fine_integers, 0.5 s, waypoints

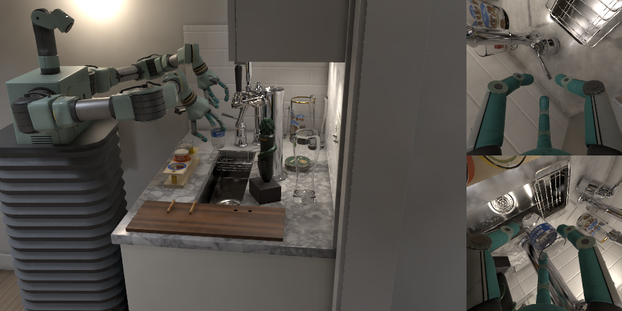R 560 94 168, 50 36 -79, 65 45 61, 67, tips 0 -53 146, 32 14 153, -33 16 153. L 566 378 195, 44 17 -88, -42 -83 -37, 42, tips 0 29 147, 25 -14 147, -25 -15 147. Base. Camera 681 -1472 678, -3 93 -37, 100 3 -2
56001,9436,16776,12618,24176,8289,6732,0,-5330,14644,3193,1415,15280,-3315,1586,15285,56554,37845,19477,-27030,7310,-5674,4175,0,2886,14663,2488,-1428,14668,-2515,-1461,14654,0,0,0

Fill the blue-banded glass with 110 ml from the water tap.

60783,20965,16235,11439,24941,8668,5253,0,-5383,14652,1852,1169,14993,-1940,1296,15079,57046,38053,18424,-27026,7305,-5677,4213,0,2874,14694,2525,-1437,14679,-2553,-1469,14664,-2,-6,0
